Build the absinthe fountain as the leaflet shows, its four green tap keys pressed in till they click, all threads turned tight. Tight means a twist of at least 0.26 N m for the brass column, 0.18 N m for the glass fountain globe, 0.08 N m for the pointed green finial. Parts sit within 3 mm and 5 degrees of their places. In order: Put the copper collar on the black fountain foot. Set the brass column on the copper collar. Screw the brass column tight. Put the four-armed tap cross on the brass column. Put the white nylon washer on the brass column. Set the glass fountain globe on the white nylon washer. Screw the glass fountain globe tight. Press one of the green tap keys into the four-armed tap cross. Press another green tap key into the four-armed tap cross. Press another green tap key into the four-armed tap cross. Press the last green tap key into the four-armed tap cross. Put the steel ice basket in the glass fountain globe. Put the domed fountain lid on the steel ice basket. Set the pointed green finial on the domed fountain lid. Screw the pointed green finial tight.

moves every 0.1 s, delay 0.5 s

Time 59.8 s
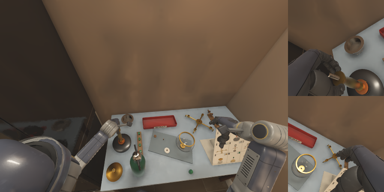C543 R586620311500600500512500599096t515488623i521606624m504606625r487607622l472604602e569631243 L452671346500600500524500403028t515475624i524433626m507432625r490460563l479461556e414626255 E518543

L500500498501545500500t503472490i498515495m499513494r500499498l500499498e442453516
L500500498500544499500t503470489i498516495m500514494r500499498
L500500498500540499500t504467487i498518494m500516493l500499499
L501500498500534500500r500499499
L500500499500528500500r500498499
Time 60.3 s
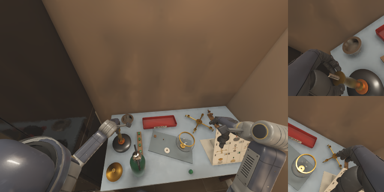C543 R586620311500600500512500599096t515488623i521606624m504606625r487607622l472604602e569631243 L452671346500600499511499401028t515475624i524433625m506432625r490459558l478460553e411625255 E518543

L500499499500525499500e492460532
L502501500500500499500
R497499501
hold
L502500498
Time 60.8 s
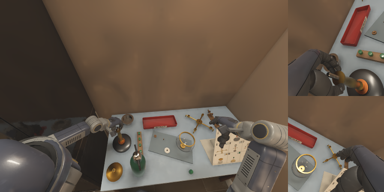C543 R586620311500600500512500599096t515488623i521606624m504606625r487607622l472604602e570630244 L453670345500600500441500419027t514475624i524433625m506431625r490458556l478458551e386595271 E518543

hold
Lt503477493i498511497m499510496
Lt501495499i499503499m500503499
Lt500501500i500499500m500499500
Lt500502500i500498500m501498500
Lt501503500i500497500m500497500
Lt501505500i500494500m500495500r500501501l500500501
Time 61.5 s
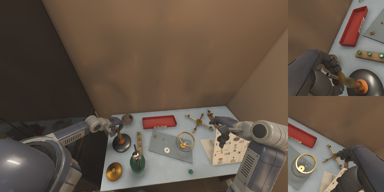C543 R586620311500600500512500599096t515488623i521606624m504606625r487607622l472604602e569630244 L452671346499600500441499419028t513475624i524434625m506431625r490457556l478458551e385593272 E518543

Lt502512500i500486500m500487500r500502504l501502503
Lt501514500i500484500m500486500l501503504
Lt501510500r500502506l500501504
Lm500496500r500500504l500501503
Lt500501500r500500504
Lr500500502l501500502
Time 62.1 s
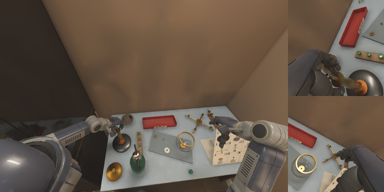C543 R586620311500600500512500599096t515488623i521606624m504606625r487607622l472604602e569630244 L453671345500600500441500419040t514481624i524428625m506426625r490457556l478458552e386594272 E518543

Lr500500502
Lr500500502l500500502
hold
Lr500501501
hold
Ll501500501
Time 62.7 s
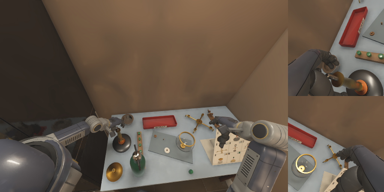C543 R586620311500600500512500599096t515488623i521606624m504606625r487607622l472604602e569630243 L453671345500600500441500419065t515493624i524414625m506414625r490459564l479461557e386594271 E518543

L499499499 B500499500
L497499499 B501498500
L496499498 B502497500
L496500498 B502495500
L495500499 B502494500
L494499498 B503493500
L492498497 B504492500
L490499498 B504491500
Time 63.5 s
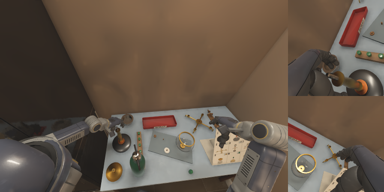C543 R586620311500600500512500599096t515488623i521606624m504606625r487607622l472604602e570630243 L452671345500600500441500419065t515493624i524414625m506414625r490460566l479461560e386593271 E518543

L490500499 B504490500
L489499498 B504489500
L488499497 B505488501
L487499497 B506487501
L486499498 B506487500
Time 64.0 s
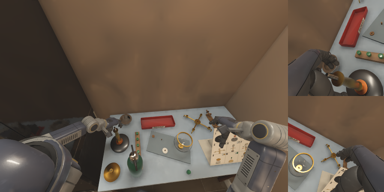C543 R586620311500600500512500599096t515488623i521606624m504606625r487607622l472604602e569630243 L448671345500600500441500419065t515493624i524414625m506414625r490460566l479461560e384591270 E518543

L486499498 B506487499
L486500498 B506486500
L484500497 B506485500
L484499497 B506485500
L485498497 B506485500
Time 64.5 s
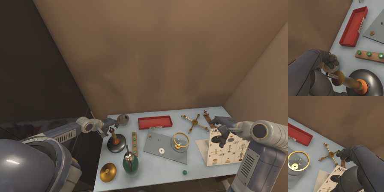C543 R586620311500600500512500599096t515488623i521606624m504606625r487607622l472604602e569630243 L441671344500600500441500419065t515493624i524414625m506414625r490460566l479461560e381586269 E518543

L485499498 B506485500
L484499498 B506485500
L484499498e499500492 B507485500
L485500498e500502494 B507485500
L485500498e500503491 B506486500
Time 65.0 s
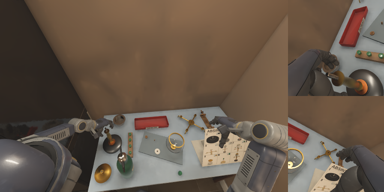C543 R586620311500600500512500599096t515488623i521606624m504606625r487607622l472604602e569630243 L432671344500600500441500419065t515493624i524414625m506414625r490460566l479461560e379582266 E518543

L486499497e501504492 B505487500
L486499497e501504493 B505487500
L487499497e501504494 B505487500
L488499498e501503495 B505488500
L489499498e501503496 B505489500
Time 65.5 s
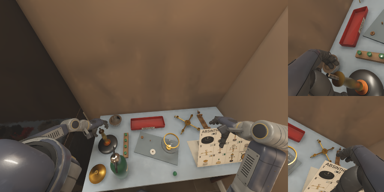C543 R586620311500600500512500599096t515488623i521606624m504606625r487607622l472604602e569630243 L423671343500600500441500419065t515493624i524414625m506414625r490460566l479461560e379582261 E518543

L490500499e501503497 B505490500
L490500499e500501497 B504491500
L491499498 B503492500
L493499497 B503494500
L494499497 B502495500
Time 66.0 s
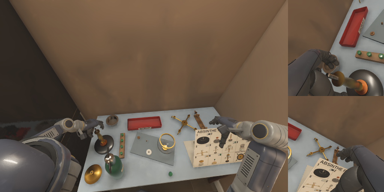C543 R586620311500600500512500599096t515488623i521606624m504606625r487607622l472604602e569631244 L416671343500600500441500419065t515493624i524414625m506414625r490460566l479461560e379585257 E518543

L495500499 B502495500
L497499500
L499499499 B501498500
hold
hold
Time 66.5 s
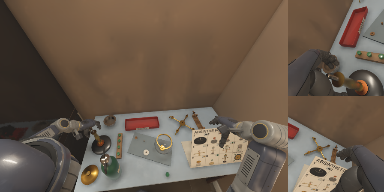C543 R586620311500600500512500599096t515488623i521606624m504606625r487607622l472604602e569630244 L411670342500600500441500419065t515493624i524414625m506414625r490460566l479461560e380585254 E518543

hold
Lt500494500i499505500m500508500
Lm500510500
Lt500494500i500505500m500505500
L500499499t500495500i500505500m500504500
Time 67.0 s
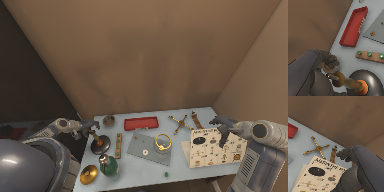C543 R586620311500600500512500599096t515488623i521606624m504606625r487607622l472604602e570630243 L409671342500600500441500419065t515493624i524414625m506414625r490460566l479461560e380586254 E518543

L499498499i500505500m500502500
L498498499500498500500t501500500i500501500m500501500
L498498499500489500500t501491499i500504499m500504499r500500499l500500499
L499499499500480500500t500498500i500501500m500501500r499500500l499500500e492474507
L500499499501480500500t500493500i500504500m500503500r500500499l500500499e490460520
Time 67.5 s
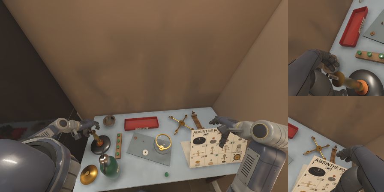C543 R586620311500600500512500599096t515488623i521606624m504606625r487607622l472604602e570630244 L409671342500600500441500419052t515487624i524419625m506422625r490460566l479461560e381586254 E518543

L502498499501489500500t500502501i500500501m500498501r500500501l500500501
Ll501500500
Lm500498500
Lt500502500
hold
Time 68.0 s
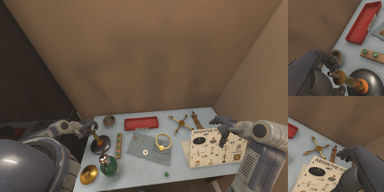C543 R586620311500600500512500599096t515488623i521606624m504606625r487607622l472604602e570630244 L408670342500600500459500409041t515481624i524424625m506425625r490460566l478461559e379581255 E518543

hold
hold
hold
Lt500494500i500506500m500505500
L501499498
Li500507500m500505500
